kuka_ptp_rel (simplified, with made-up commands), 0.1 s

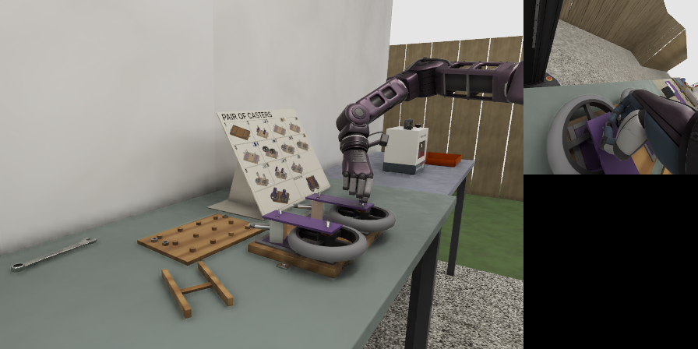R joints 101 42 -121 100 133 -48 -74, 435 -85 79, 0 -1 -100, -29 96 -1, 3, tips 15 27 90, 15 48 92, 6 37 57, -8 34 52, -17 33 47. Torso joints 642. Base. Camera 372 726 307, 34 -92 -21, -94 -35 1

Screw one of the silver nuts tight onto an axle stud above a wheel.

PTP_REL {A1 2.06, A2 1.07, A3 -2.64, A4 3.61, A5 -6.63, A6 5.89, A7 12.72}
GRIP(0.0)
SET_ring({ring_x 0.1, ring_y -0.1, ring_z -1.6})
